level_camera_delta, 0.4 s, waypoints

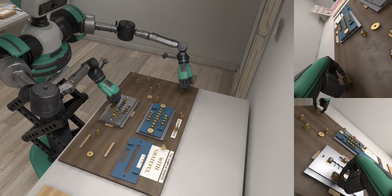R -144 776 910, 0 100 0, 92 0 -39, 3, tips 16 35 124, 16 60 125, 7 45 63, -10 43 56, -22 41 51. L 229 792 1063, 22 98 -2, 10 0 100, 11, tips 15 -29 124, 15 -65 126, 7 -43 74, -10 -40 66, -22 -39 60. Base. Camera 832, 2 63 77, 100 -3 0

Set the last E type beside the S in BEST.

R500489500500500500497t501511497i502490497m500499500r500499500l500500500 L500500500500500500499t500500500i500500500m500500500r500500499l500500500 B500500500
